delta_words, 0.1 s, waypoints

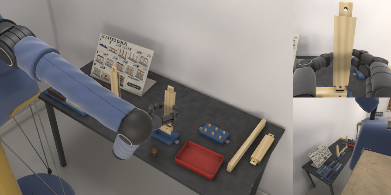R 115 1123 1268, 65 0 76, 76 0 -65, 42, tips 0 -32 176, 15 33 178, -15 33 178. Base. Camera 1331, 0 64 77, 100 0 0

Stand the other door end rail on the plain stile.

R down 5 away 1 ccw 1 close 14t500525491i500478493m500478493 B500500500
